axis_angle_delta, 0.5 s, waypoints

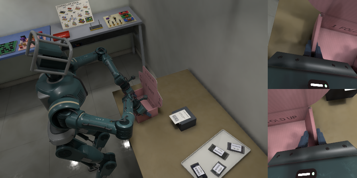R 510 -130 48, 55 -4 -83, 13 -98 13, 29. L 479 91 36, 42 6 -91, 12 -99 -1, 9. Base. Camera 274 -1013 1113, 14 73 -67, 95 -29 -12

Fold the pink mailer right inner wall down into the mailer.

right position: 0.0 -0.7 -0.6; rotation: 0.95 0.29 -0.09 5.7; gripper: 0.1
left position: 0.0 0.0 -0.2; rotation: 0.78 -0.60 -0.17 0.5; gripper: 0.0
base: 0.0 0.0 0.0
